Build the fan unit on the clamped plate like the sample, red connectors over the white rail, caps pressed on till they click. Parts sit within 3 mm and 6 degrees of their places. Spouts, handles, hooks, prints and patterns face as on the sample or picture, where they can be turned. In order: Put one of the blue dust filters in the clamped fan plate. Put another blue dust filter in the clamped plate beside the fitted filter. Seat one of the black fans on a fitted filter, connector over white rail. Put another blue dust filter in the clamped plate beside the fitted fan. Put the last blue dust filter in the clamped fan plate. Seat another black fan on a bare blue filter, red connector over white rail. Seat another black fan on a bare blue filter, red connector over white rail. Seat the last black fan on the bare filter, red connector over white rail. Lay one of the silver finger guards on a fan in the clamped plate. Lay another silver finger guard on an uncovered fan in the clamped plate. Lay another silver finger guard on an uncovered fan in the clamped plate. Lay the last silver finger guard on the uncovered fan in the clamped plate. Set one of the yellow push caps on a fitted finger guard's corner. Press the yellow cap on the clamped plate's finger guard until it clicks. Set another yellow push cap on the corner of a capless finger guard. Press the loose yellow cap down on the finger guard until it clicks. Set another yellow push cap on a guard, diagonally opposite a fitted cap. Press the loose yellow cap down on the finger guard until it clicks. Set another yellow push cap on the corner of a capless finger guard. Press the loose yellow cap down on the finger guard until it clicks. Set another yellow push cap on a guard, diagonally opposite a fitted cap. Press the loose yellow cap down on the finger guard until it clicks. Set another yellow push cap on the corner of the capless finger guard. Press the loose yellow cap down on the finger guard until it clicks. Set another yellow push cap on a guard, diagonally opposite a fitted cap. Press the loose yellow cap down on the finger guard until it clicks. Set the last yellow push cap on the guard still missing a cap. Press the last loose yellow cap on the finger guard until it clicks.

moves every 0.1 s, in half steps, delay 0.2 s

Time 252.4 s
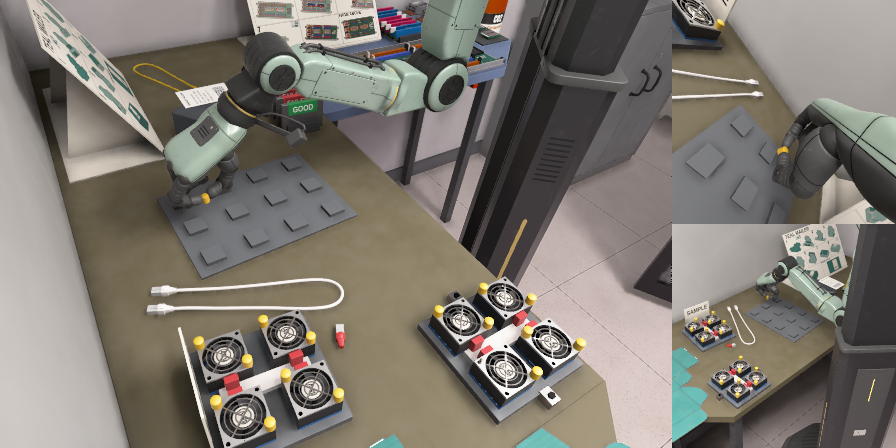C543 R449630400483596520423499436001t522541628i524568630m508554576r487552568e547596456

R589500443501480497500
R588500441499480498500
R590498440499478498500
R591498442499478498500
R591496442499478498500
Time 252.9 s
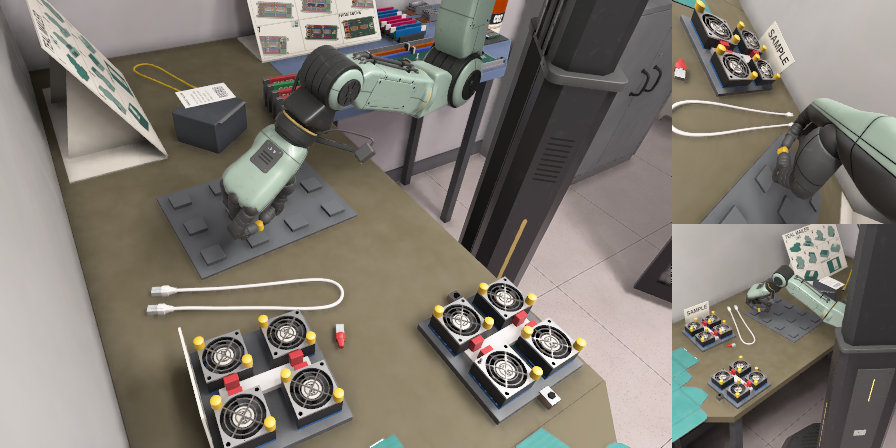C543 R473629383479596516438500422001t522541628i524568630m508554576r487552568e556597461

R589498443499478498500
R588498441499480498500
R590498440499480498500
R590498440499478498500
R591498442499478498500
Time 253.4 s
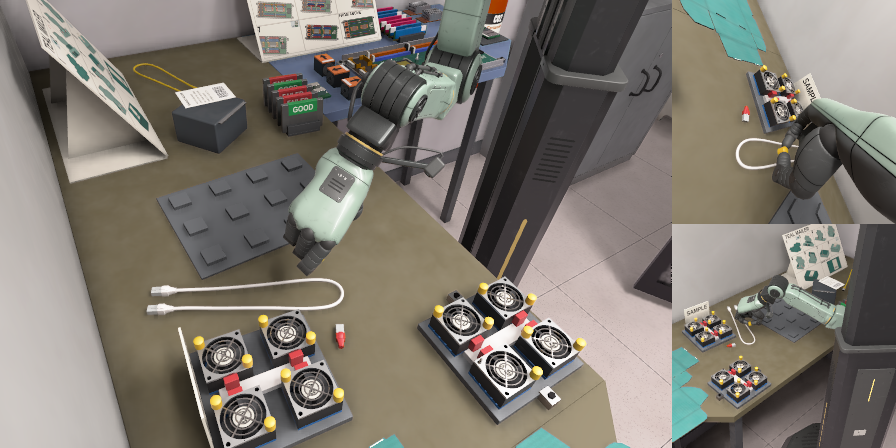C543 R498628367476596512455500411001t522541628i524568630m508554576r487552568e557597464

R591498442499478498500
R590498440501478497500
R590498440501480497500
R590498440499480498500
R589498443498478497500
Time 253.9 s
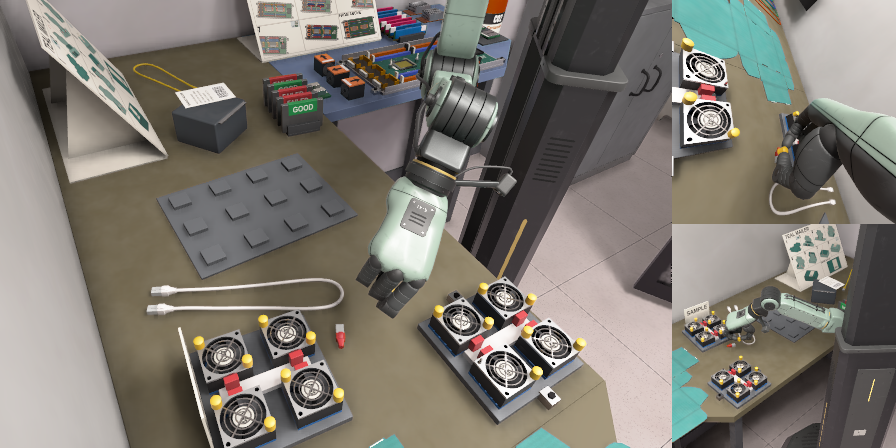C543 R523627351474596507474500404001t522541628i524568630m508554576r487552568e555597459

R589500443498478497500
R582506447499478498500
R570514454499480498500
R546524468
R523528484
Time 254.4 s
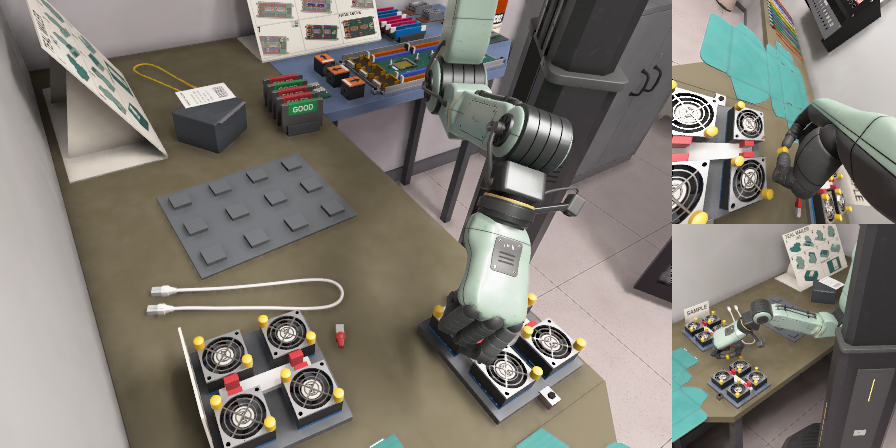C543 R544628337473596503491500400001t522541628i524568630m508554576r487552568e556596448

R509518495
hold
hold
hold
hold
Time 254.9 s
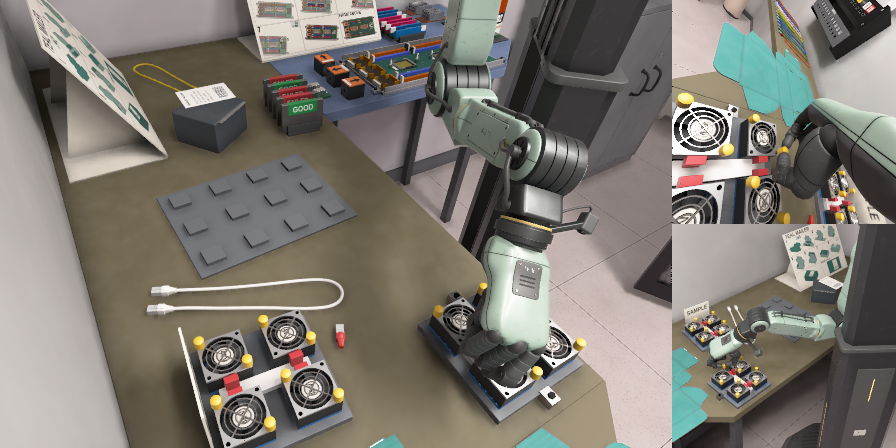C543 R551632332474597501496500400001t522541628i524568630m508554576r487552568e556596445

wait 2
R499502498
R500504496
R498504497
R496504498
R496506498
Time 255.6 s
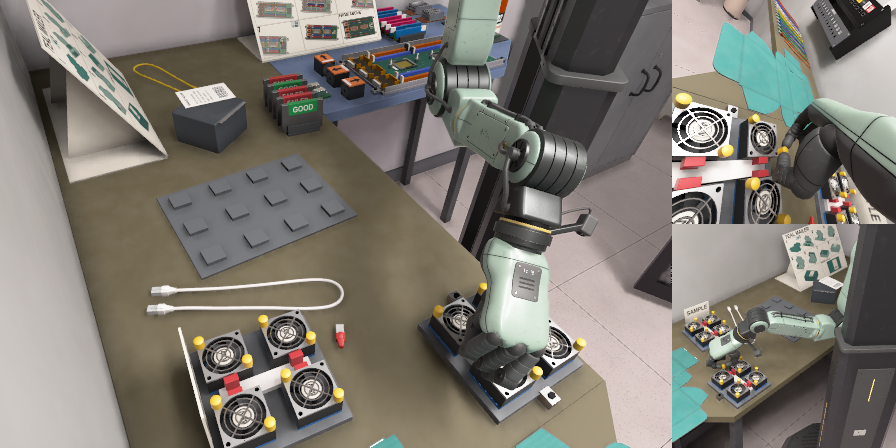C543 R551633331474597501496500400001t522541628i524568630m508554576r487552568e556596445

R499506498
R500506500
R500504500
R500502500
hold
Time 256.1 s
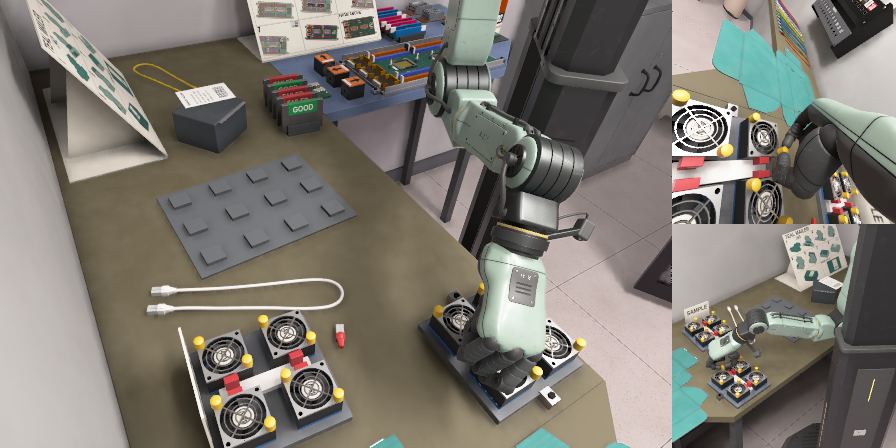C543 R550635331474597501496500400001t522541628i524568630m508554576r487552568e556596445

hold
Rt500502500i500498499
Rt500499500i500499500
Ri500501500
hold
